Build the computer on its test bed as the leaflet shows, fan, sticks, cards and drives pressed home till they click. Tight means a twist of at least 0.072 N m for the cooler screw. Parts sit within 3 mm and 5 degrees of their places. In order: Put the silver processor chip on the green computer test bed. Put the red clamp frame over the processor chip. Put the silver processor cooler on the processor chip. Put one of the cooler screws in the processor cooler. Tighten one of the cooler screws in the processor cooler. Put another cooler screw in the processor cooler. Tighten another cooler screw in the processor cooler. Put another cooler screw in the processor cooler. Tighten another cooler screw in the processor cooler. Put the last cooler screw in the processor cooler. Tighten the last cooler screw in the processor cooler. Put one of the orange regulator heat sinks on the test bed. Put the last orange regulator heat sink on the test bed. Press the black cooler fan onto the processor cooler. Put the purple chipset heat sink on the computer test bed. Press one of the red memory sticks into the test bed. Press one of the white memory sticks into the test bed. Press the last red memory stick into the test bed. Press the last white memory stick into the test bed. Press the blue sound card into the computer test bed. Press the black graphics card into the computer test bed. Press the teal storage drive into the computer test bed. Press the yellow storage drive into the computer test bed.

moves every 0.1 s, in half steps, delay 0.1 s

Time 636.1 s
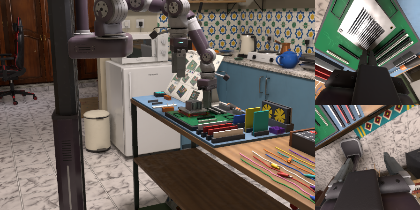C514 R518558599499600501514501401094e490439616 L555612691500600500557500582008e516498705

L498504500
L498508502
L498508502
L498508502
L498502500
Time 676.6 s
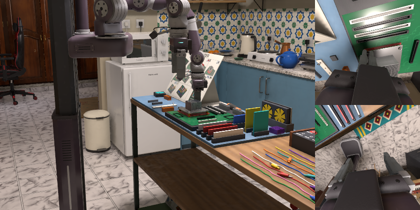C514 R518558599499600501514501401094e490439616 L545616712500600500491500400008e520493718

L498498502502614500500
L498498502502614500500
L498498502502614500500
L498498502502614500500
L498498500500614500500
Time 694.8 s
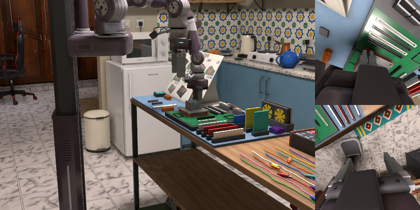C514 R518558599499600501514501401094e490439616 L545616712500600500558500419008e518494718

L498498500500616500500
L498498500502616500500
L498498500502616500500
L498498502502616500500
L498498502500616500500
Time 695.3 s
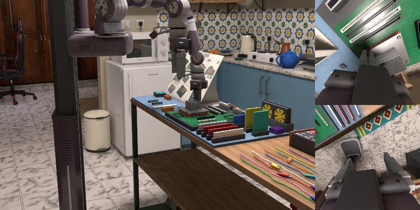C514 R518558599499600501514501401094e490439616 L545616712500600500456500410008e518494718

L498498502500616500500
L498498502502616500500
L498498502502616500500
L498498502502616500500
L498498502500614500500
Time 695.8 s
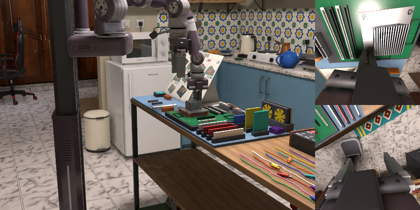C514 R518558599499600501514501401094e490439616 L545616712500600500400500497008e518494718

L498498502500616500500
L498498502500612500500
L498498502500590498500
L498496502500564498510
L498496502500532498505
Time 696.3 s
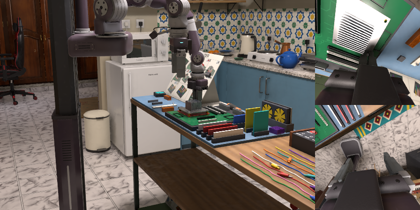C514 R518558599499600501514501401094e490439616 L545616712500600500444500583008e518494718

L498498502500510500500
hold
hold
L498498500
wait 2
L498498502500452500500
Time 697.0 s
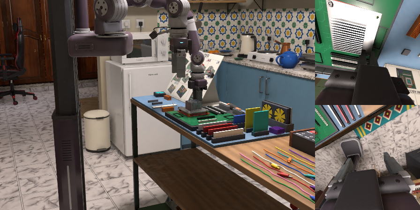C514 R518558599499600501514501401094e490439616 L545616712500600500456500590013e518494718

L499498504500404500500
L498498502500386500500
L498498502500384500500
L498498500500384500500
L498498500500384500500
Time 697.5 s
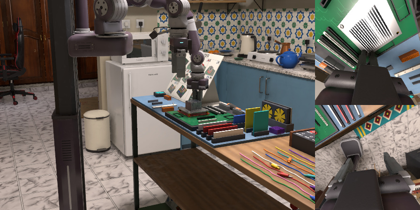C514 R518558599499600501514501401094e490439616 L545616713500600500406500533013e518494718

L498498502500384500500
L498498502500382500500
L496500503500384500500
L496500501500384500500
L498498500498386500500
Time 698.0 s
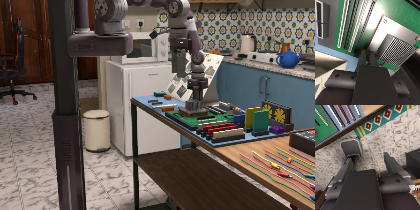C514 R518558599499600501514501401094e490439616 L545616713500600501427500432013e518494718

L498498500498386498500
L496498503500384500500
L496498503500384500500
L498498500500384500500
L498498500498384500500
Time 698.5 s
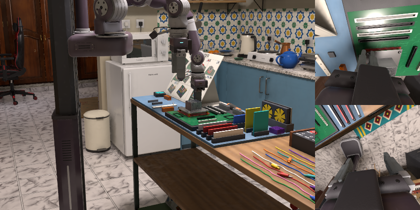C514 R518558599499600501514501401094e490439616 L545616713500600500525500403013e517494718

L498498502498384500500
L498498502500384498500
Re500500500 L498498500500384500500e508498498
L498498500500384500500
L498500502500384500500
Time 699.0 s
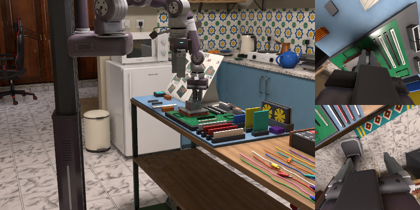C514 R518558599499600501514501401094e490439616 L545616712499600500597501477013e518494718

L498500500500384498500
L498498500500384498500
L498498500498390500500
L496498501498410500500
L496498501500438500487
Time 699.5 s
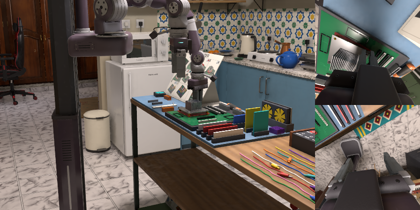C514 R518558599499600501514501401094e490439616 L545616712500600499567501574013e518494718

L498498500500468500500
hold
hold
L498498500500508500500
L498498500500548498500
